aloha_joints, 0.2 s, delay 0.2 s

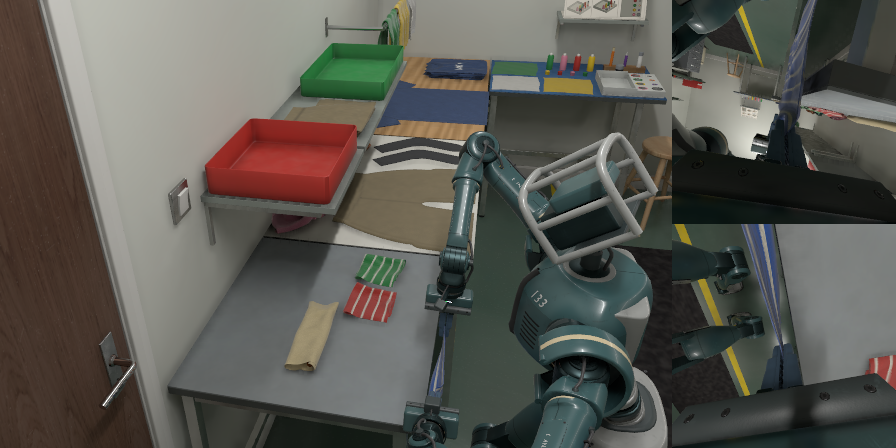R joints 131 26 -130 133 -75 51 -3, 312 -99 66, 5 5 -100, 100 4 5, 2. L joints 88 75 -121 126 -13 33 68, 312 117 53, 1 -95 -30, 100 1 -1, 2. Torso joints 295. Base. Camera 261 1128 1095, 22 -83 -51, -97 -24 -3
[1.531, 1.313, -2.120, 2.192, -0.220, 0.568, 1.191, 0.02, 2.292, 0.459, -2.275, 2.325, -1.312, 0.882, -0.045, 0.02, 0.295, 0.000, 0.000, 0.000]

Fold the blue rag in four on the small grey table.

[1.407, 1.213, -2.047, 2.029, -0.072, 0.643, 1.031, 0.00, 2.154, 0.482, -2.252, 2.204, -1.351, 0.930, -0.126, 0.00, 0.295, 0.000, 0.000, 0.000]
